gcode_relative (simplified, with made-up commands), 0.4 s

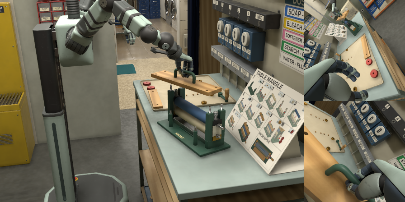R 513 -448 1124, 7 3 -100, 87 49 8, 0, tips 13 37 102, 18 41 105, 4 40 102, -10 38 101. L 354 316 1109, 4 1 -100, -43 90 -1, 30, tips 13 -18 104, 20 -60 105, 6 -61 105, -8 -34 56. Base. Camera 167 -1890 1605, 13 92 -38, 99 -15 -3

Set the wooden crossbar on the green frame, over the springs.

T1 G91 G1 X26.0 Y-41.8 Z-9.3 A0.8 B-0.9 C-12.3 S0.0
T1 M100 (thumb) 0.2 -1.6 1.2
T1 M100 (ring) 0.4 -1.3 -0.7
T2 G91 G1 X0.0 Y-0.3 Z0.1 A0.0 B0.0 C0.0 S29.5
